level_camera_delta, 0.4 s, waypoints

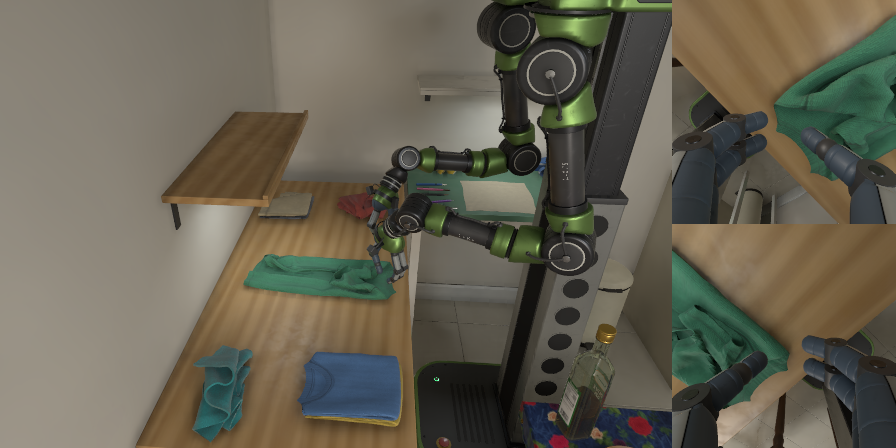R 134 790 1288, -5 100 -4, 75 7 66, 31, tips 0 -24 145, 12 24 146, -12 25 146. L 130 801 1094, -3 100 3, -67 -4 74, 30, tips 0 24 145, 12 -23 147, -12 -23 147. Base. Camera 891, 0 51 86, 100 1 0

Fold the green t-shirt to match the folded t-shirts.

R518534461500510499497t500500501i500499500m500498500 L497528495503498503501t500500500i500500500m500500500 B500500500
